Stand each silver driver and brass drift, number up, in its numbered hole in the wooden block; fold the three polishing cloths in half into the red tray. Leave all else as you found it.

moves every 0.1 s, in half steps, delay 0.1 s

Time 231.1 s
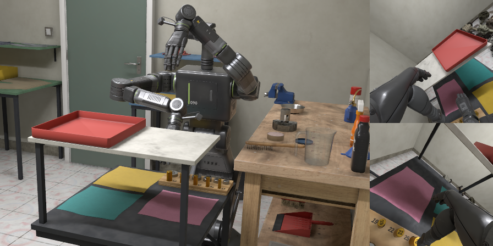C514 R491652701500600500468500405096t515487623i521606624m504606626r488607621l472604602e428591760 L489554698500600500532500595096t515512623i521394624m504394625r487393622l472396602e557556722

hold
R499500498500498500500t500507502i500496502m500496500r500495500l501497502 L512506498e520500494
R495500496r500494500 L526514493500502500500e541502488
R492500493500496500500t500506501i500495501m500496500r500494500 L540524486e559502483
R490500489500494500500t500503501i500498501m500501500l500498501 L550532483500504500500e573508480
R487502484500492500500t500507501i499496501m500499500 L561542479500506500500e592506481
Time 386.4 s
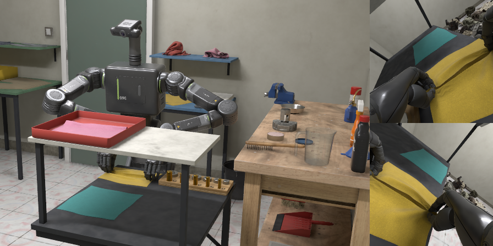C514 R419685746508600495472497404000t515546621i516561625m504560625r487554622l472556609e348610766 L466685730490600500535504593000t517452619i521439624m504436624r488440622l472438610e554616769

Lt502481490r500501500l500501500
Lr500501500
Lt503480489i499518493m500510497r500502500l500502500
hold
hold
Lt502480489i498519493m501508498r500501500
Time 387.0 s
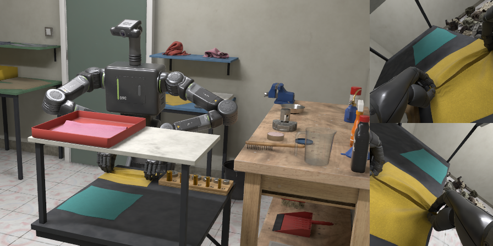C514 R419685746508600495472497404000t515546621i516561625m504560625r487554622l472556609e348610766 L466685730490599500535503593000t517451619i521439625m504439624r488442622l472440610e554616769

Ll500501500
Lr500501500
Lt503479488i500520492m501507497r500501500l500502500
Lr500501500
hold
L498506505t502479488m500507498r500501500
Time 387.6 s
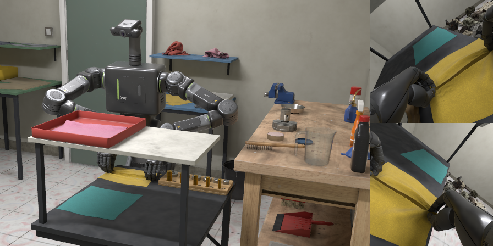C514 R419685746508600495472497404000t515546621i516561625m504560625r487554622l472556609e348610766 L466685730490600500535503594000t518451619i522440625m505443623r488444622l472443610e554616769

L497502506
R498498501 L497498506
R498496501 L498494505t502478488i496520492
R498492501 L499490503r500501500
R498488501 L498486501t502478487i497521492m500506497l501501500
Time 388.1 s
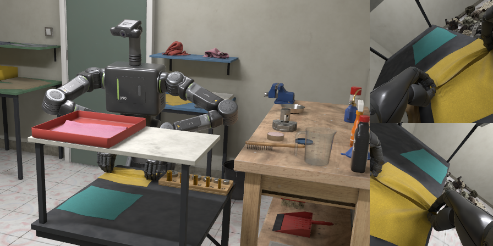C514 R418685746508600495472498404000t515546621i516561625m504559625r487554622l472556609e348609766 L466685731490600501535502594000t517450620i522439625m504444624r488445622l472443610e554616769

R500484500 L498482501t503478487i499522491m500507497r500501500
R500480500 L500480500i499523491r500501500l500502500
R497478499 L500478500
R497476499 L498476501t504477486
R498476501 L498474501r500501500
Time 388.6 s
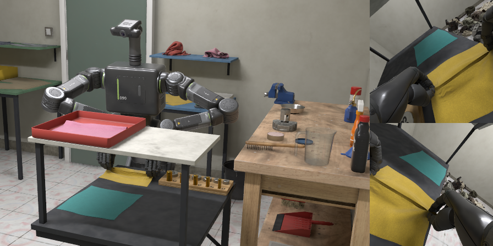C514 R419681746508600495472497404000t515546621i516561625m504559625r487554622l472556609e348607766 L466681730490600501535502594000t516450620i517439626m503445623r488447622l472445610e555614769

R498476501 L498474501
R498482501 L498480501
R498490501
hold
hold
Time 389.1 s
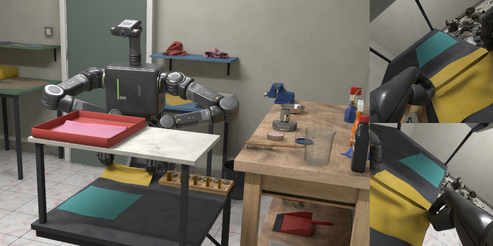C514 R418676746508600495472497404000t515546621i516561625m504559625r487554622l472556609e347604765 L466676730490600501535502594000t516450620i517439626m503445623r488448622l472445610e555612769

hold
hold
hold
hold
R498490501 L498490501
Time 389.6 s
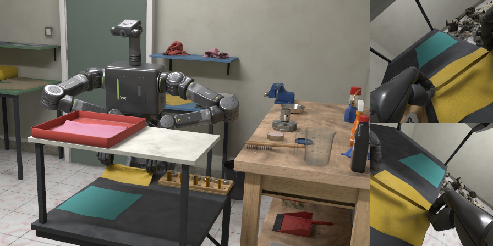C514 R418676746508600495472497404000t515546621i516561625m504559625r487554622l472556609e347604765 L466676730490600501535502594000t516450620i517439626m503445623r488448622l472445610e555612769

R498480501 L500480500
R497470499498500501500 L499470498497500499500
R499464498496500502500 L499462498496500500500
R498454496 L497452499496500502500
R498448496496500500500 L498446496496500502500e506474499
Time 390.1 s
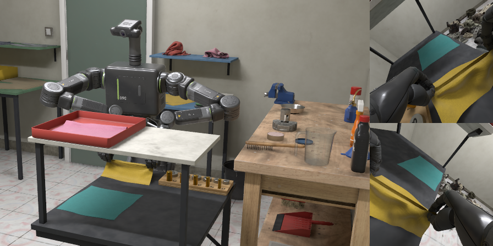C514 R418670745507600493472496404000t515546621i516561625m504559625r487554622l472556609e347601765 L466670730490600500535504594000t516450620i517439626m503445623r488448622l472445610e556610769

R497444495494500501500 L498444492494500501500
R498444492494500501500 L497444490494500501500
R498444488493500504500 L496444488493500504500
R497446486493500504500 L498446488493500504500
R498454488492500502500t504525486 L498454488492500502500
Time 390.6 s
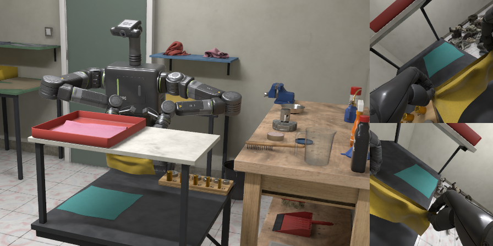C514 R418656742506599488472490404000t515546621i516561625m504559625r487554622l472556609e346592765 L465656727488599494535510593000t516450620i517439626m503445623r488448622l472445610e557605769

R498462488494500501500 L498460488494500501500
R497470490495500503500 L495470491494500501500
R497478495r500499500 L497478495
R497486499 L499488498
R498494501
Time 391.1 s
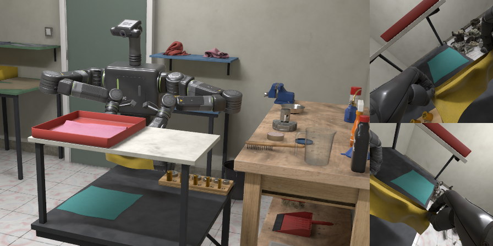C514 R418648739504599484472486405000t515546621i516561625m504559625r487553622l472556609e346586765 L465648724487599490535514593000t516450620i517439626m503445623r488448622l472445610e557602769

L498496501
hold
hold
hold
hold
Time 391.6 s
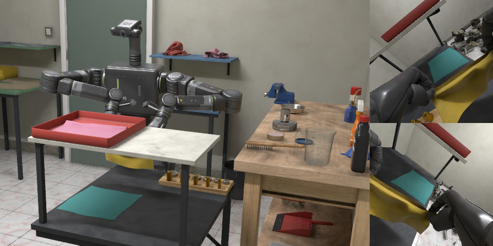C514 R418647739504599484472486405000t515546621i516561625m504559625r487553622l472556609e346586765 L465648724487599490534514593000t516450620i517439626m503445623r488448622l472445610e557602769

hold
hold
hold
hold
hold
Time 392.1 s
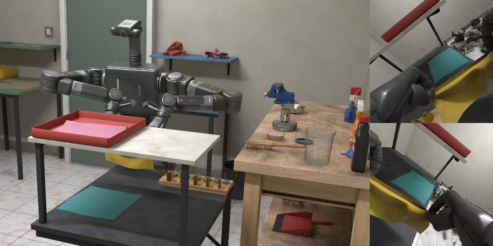C514 R418647739504599484472486405000t515546621i516561625m504559625r487553622l472556609e346586765 L465648724487599490535514593000t516450620i517439626m503445623r488448622l472445610e557602768

hold
hold
hold
hold
R497484499497500499500 L499486498496500502500
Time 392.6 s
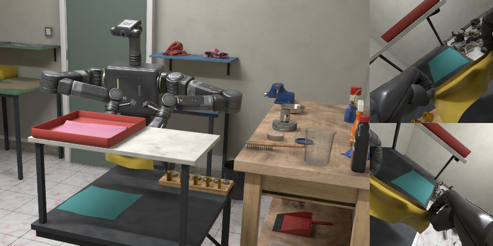C514 R418647739504599484472486405000t515546621i516561625m504559625r487553622l472556609e346586765 L465648724487599490535514593000t516450620i517439626m503445623r488448622l472445610e557602768

R497470495494500501500 L497470495495500503500
R497452490492500502500 L497450490492500502500
R497438486490500503500 L498438488490500503500
R497422481488500504500 L497422481488500504500
R496412479487500505500 L496412479487500505500e500472496
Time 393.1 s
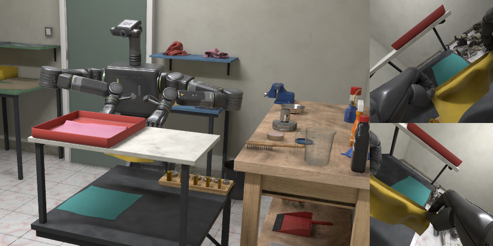C514 R418637736503597478473479406000t515546621i516561625m504559625r487553622l472556609e346580766 L465637721485597484534521592000t516450620i517439626m503445623r488448622l472445610e558600769

R497404477485502506500 L495404478485500506500e500470496
R497406477484500504500 L497404477485500506500e497476495
R498404479484500504500 L497404477484502504500e497474495
R496408479485500506500m501489495 L496408479484500504500e493478490
R497404477483500507500 L495404478485500506500e492480489
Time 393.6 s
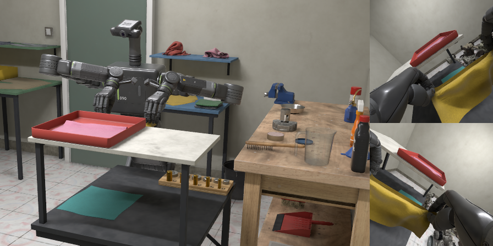C514 R417612729499594465474466410000t515546620i516561625m504559625r487553622l472556609e346567769 L464612713481594471533534588000t516450620i517439626m503445623r488448622l472445610e557593767

R496408475485500506500 L496406475485500506500e492478489
R495408473484500504500 L497408472483500507500e489480488
R497408472482500505500 L496408471482500505500m501507497e487484484
R496412471480500506500 L495410469482500505500e487482484
R496412466480500506500 L494410467481500507500
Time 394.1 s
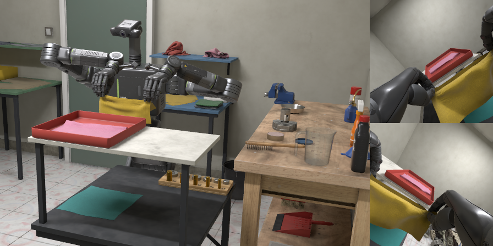C514 R416588721494587452476452416000t515546620i516561626m504559625r487553622l472556609e346556774 L463588705476587458531548582000t516450620i517439626m503445624r488448622l472445610e554588763

R493418461482500505500 L494418463481500507500t504476486i503523491
R491424457482500505500 L491426457480500506500
R488440447483500507500 L487440446482500505500i501524490
R483454437483500507500 L483454437485500506500m501505498r500501500l500501500
R476474424484500504500 L477474426485500506500
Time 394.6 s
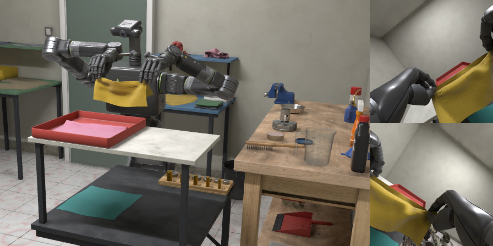C514 R415570710490579440479439424000t516547620i516561626m504559625r487553622l472556609e348549777 L462570694472579446529561574000t518449620i524439626m503448623r488448622l472445610e549584758

R473486417486500503500 L473488417487500505500
R469494415487500505500l500499500 L470496412487500505500e463508468
R468496413487500505500 L470496412487500505500e461508468
R470500412486500503500 L471496414487500505500e456510467
R471498414486500503500 L471498414487498505500e451510467
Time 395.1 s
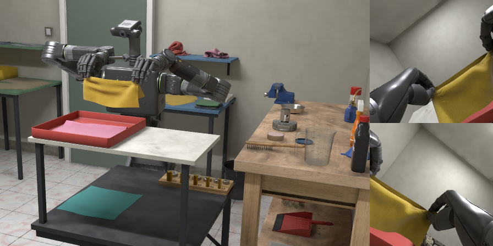C514 R407566685486570430482429432000t516547620i516561626m504559625r487553622l472555609e348553774 L454567669468571437526571566000t517449620i517439626m503448623r488448622l472446610e540586749

R471502414488500502500 L469502415487498505500
R468504413486500503500 L468502413487500505500
R468508413487500505500 L468506413487500505500
R469508415487498505500 L468508413487500505500
R469508415488498502500 L468508413487500505500
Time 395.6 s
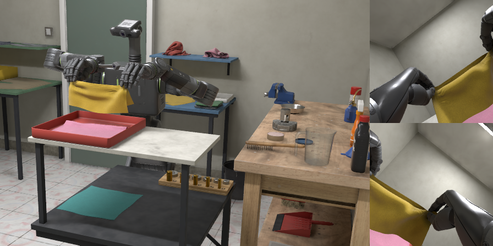C514 R400567660484562423484421440000t516547620i516562626m504559625r487553622l472555609e353560768 L447568645466562429523578558000t517449620i517439626m503448623r488448622l472446610e525589740

R467510416488500502500i504477491 L469508415486500503500
R469514415486500503500e558530472 L468512417487500505500
R470520416486500503500e574526473 L469516419487500505500
R474518428488500504500i500476490e583526477 L472520429487498505500
R478520441490500503500e587538477 L476520441488498504500
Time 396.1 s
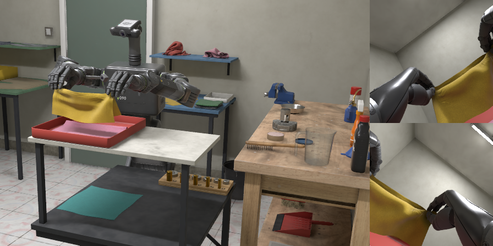C514 R392571637482553417487415449000t518547620i521562626m504559625r487553622l472555609e365568762 L439572622464553423521585549000t517449620i517439626m503448623r488448622l472446610e505589734

R486512460491500500500t501524486m500489495 L483516459
R492510475493500499500 L491508473495500503500
R494506489496500500500 L496500488495500503500
Rt500525486m501489495 L500490500
L501496506499498498500
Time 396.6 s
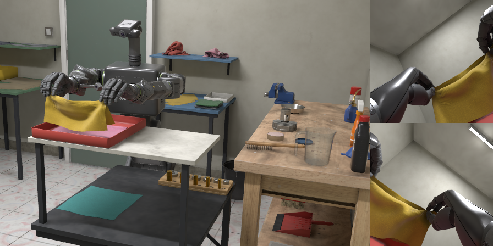C514 R389575627482548414488412453000t520547620i524561626m504558625r487553622l472555609e383578758 L435575612463548420518588544000t517449620i517439626m503448623r488448622l472446610e485582733

hold
hold
Rr500499500
hold
hold
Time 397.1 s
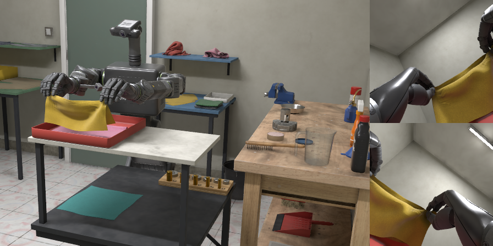C514 R389575627481548414488412454000t520547620i524562626m504559626r487552622l472555609e384579758 L436575612464548420519588544000t517449620i517439626m503448623r488448622l472446610e484582733

hold
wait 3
R499504507 L497506508
R499512507 L497514508498500501500
R497524508498500501500 L499524507
R497530508 L502530508498500501500
